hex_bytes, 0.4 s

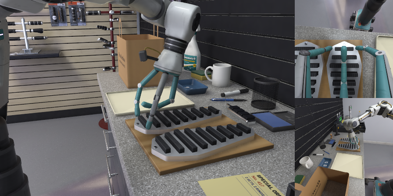R 8 292 644, -30 95 -11, 15 16 98, 81, tips 0 -52 199, 45 26 200, 33 -19 152. Base. Camera 323, 0 33 94, 100 1 0

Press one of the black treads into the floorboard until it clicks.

8437DB725800800800893800800800800800800800800800800800800
